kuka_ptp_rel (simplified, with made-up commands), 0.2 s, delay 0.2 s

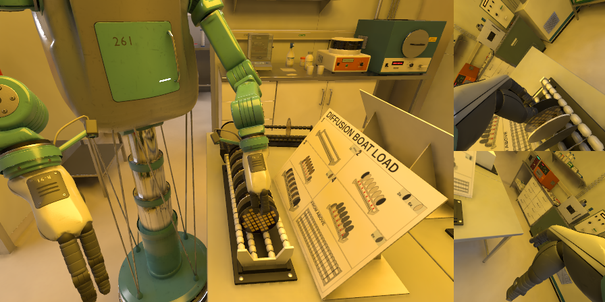R joints 85 56 -113 106 36 -48 79, 487 -274 212, 0 0 -100, 100 0 0, 96, tips 15 -12 123, 21 106 124, 4 106 125. L joints 35 14 -51 80 18 -62 12, 504 68 119, 3 16 -99, -84 54 6, 0, tips 15 -41 124, 21 -52 125, 5 -53 124. Torso joints 518. Base. Camera 787 -267 517, -66 56 -50, 64 77 1

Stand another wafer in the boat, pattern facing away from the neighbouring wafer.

R: PTP_REL {A1 -0.01, A2 0.01, A3 -0.02, A4 -0.14, A5 0.08, A6 0.15, A7 -0.09}
L: PTP_REL {A1 0.09, A2 -0.12, A3 0.03, A4 -0.25, A5 0.12, A6 0.27, A7 -0.16}
